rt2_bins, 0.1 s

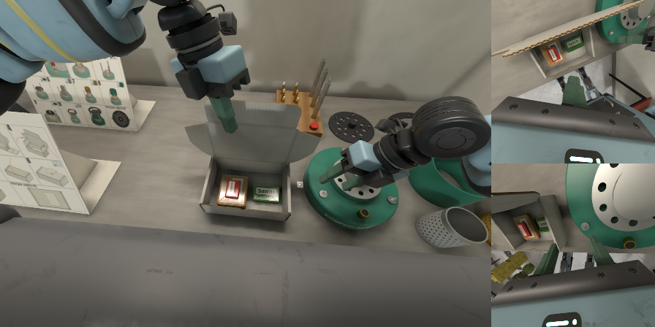R 388 -199 152, 0 35 -94, -2 -94 -35, 59. L 413 55 299, -15 -27 -95, -51 -80 31, 0. Base. Head 5 58. Camera 183 6 534, 53 4 -85, 8 -100 0

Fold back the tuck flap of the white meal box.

0 128 128 128 128 128 128 119 134 127 135 122 130 142 254 128 128 128 128 128
